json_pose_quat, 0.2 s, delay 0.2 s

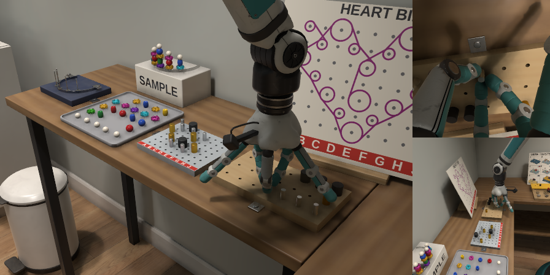R 605 -180 840, 0 0 -100, 89 46 0, 11, tips 0 -14 146, 112 -37 130, 8 11 147, -8 11 147, -111 -36 131. Base. Camera 53 -538 1280, 64 60 -47, 68 -73 -1
{"arm": {"position": [0.605, -0.180, 0.840], "rotation": [0.001, -0.518, -0.856, 0.001], "gripper": 0.011, "thumb": [0.000, -0.014, 0.146], "index": [0.112, -0.037, 0.130], "middle": [0.008, 0.011, 0.147], "ring": [-0.008, 0.011, 0.147], "little": [-0.111, -0.036, 0.131]}, "base": [0.000, 0.000, 0.000]}

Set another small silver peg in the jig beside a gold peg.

{"arm": {"gripper": 0.000, "thumb": [0.000, -0.008, 0.146], "index": [0.112, -0.036, 0.130], "middle": [0.004, 0.006, 0.147], "ring": [-0.005, 0.006, 0.147], "little": [-0.113, -0.037, 0.129]}}
